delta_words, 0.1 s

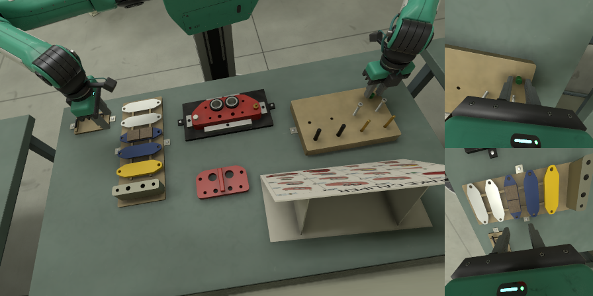R -412 588 418, 0 100 0, 14 0 -99, 41. L 401 682 519, 0 100 1, 99 0 15, 27. Base. Camera 1541, -10 89 45, 99 11 0

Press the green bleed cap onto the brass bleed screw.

R right 0 L down 4 B500500500
